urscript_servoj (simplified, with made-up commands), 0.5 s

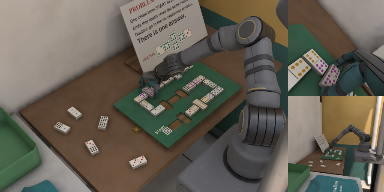R joints 53 60 47 102 -109 18 67, 555 -90 29, 0 0 -100, 100 2 0, 50, tips 13 6 105, 18 69 105, 3 69 105. Torso joints 586. Base. Camera -162 646 1017, 51 -50 -70, -70 -71 0
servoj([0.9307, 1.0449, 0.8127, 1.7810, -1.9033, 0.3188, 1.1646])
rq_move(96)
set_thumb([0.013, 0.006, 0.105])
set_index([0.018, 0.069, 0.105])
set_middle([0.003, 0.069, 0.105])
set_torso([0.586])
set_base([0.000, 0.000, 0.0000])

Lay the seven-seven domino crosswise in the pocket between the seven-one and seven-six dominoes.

servoj([0.9274, 1.0127, 0.8078, 1.7858, -1.8355, 0.3027, 1.1140])
rq_move(52)
set_thumb([0.013, -0.002, 0.105])
set_index([0.018, 0.079, 0.105])
set_middle([0.003, 0.079, 0.105])
